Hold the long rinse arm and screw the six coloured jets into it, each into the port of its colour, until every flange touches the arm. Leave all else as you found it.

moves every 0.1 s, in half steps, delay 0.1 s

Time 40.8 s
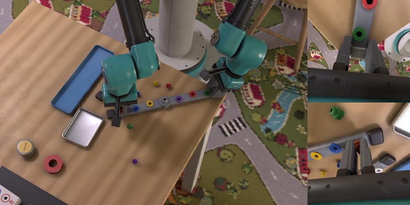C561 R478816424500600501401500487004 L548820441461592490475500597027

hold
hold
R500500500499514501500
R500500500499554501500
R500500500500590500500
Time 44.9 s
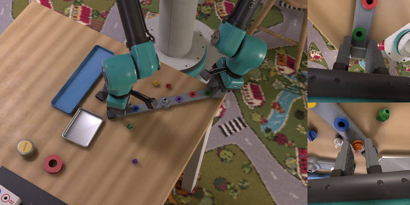C561 R478816424500600500495500400022 L549820441461591490475500597027

R500500500500396500500
R500500500500394500500
R500500500500394500500
R500498500500394500500
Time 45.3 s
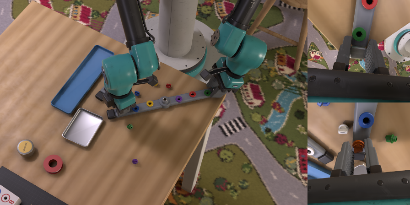C561 R478816424500600500568500427022 L549820441461592490475500597027

R500498500500396500500
R500500500500394500500
R500500500501396501500
R500500500501396501500
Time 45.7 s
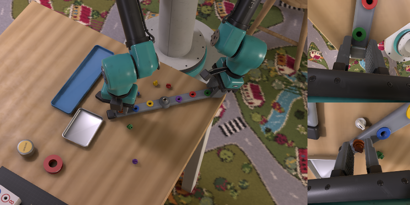C561 R478816424500600500600500498022 L549820441461592490475500597027

R500500500500396500500
R500500500500394500500
R500500500500396500500
R500500500500394500500
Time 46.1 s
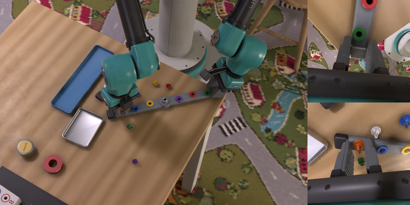C561 R478816424500600500564500577022 L549820441461592490475500597027

R500500500500396500500
R500500500500396500500
R500500500500394500500
R500500500500396500500
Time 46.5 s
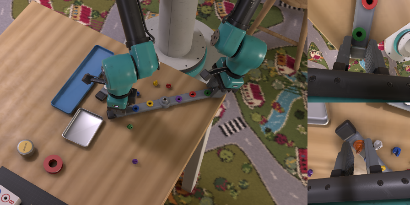C561 R478816424500600500500500600022 L549820441461592490475500597027

R500500500500396500500
R500500500500394500500
R500498500500396500500
R500498500500394500500
